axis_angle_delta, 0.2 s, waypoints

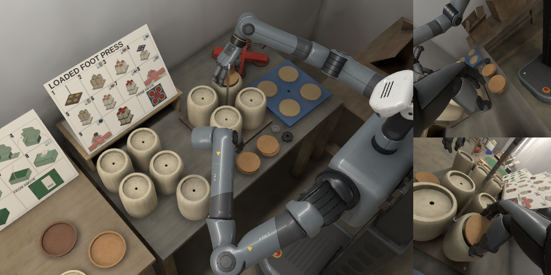R 679 -81 180, 0 1 -100, 5 100 1, 80, tips 17 -1 124, 28 95 125, 6 96 125, -14 42 57. L 425 182 191, 0 0 -100, 5 100 0, 42, tips 17 -18 124, 26 -76 124, 6 -76 124, -13 -40 67. Base. Camera 0 740 1399, 37 -38 -84, -72 -70 0

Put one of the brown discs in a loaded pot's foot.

right position: 0.0 -0.1 -0.1; rotation: -0.79 0.57 0.23 0.2; gripper: 6.6; thumb: 0.0 0.4 0.0; index: 0.0 -0.2 0.0; middle: 0.0 -0.2 0.0; ring: 0.0 -0.1 0.1
left position: -0.2 -0.8 -0.8; gripper: 7.3; thumb: 0.0 1.8 0.0; index: 0.2 -1.7 0.0; middle: 0.0 -1.7 0.0; ring: 0.0 0.0 0.0
base: 0.0 0.0 0.0
